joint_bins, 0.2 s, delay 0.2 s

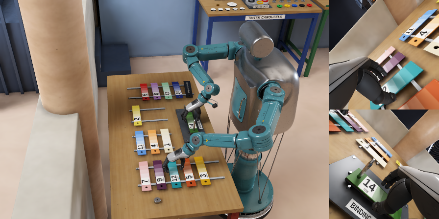R joints 95 11 -109 121 44 -91 116, 401 -1 47, 0 -1 -100, 100 0 0, 51, tips 15 14 125, 21 80 125, 4 80 126. L joints 98 63 -111 98 56 -42 53, 563 357 43, 0 1 -100, -100 1 0, 51, tips 15 -14 125, 21 -80 125, 4 -80 125. Torso joints 296. Base. Camera 822 1532 1333, -13 -78 -61, -99 15 2

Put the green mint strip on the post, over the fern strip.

140 150 140 142 142 127 115 136 128 128 128 128 128 128 128 128 128 128 128 128 128 128 128 128 136 128 128 128 128 128 128 128 128 128 128 128 128 128
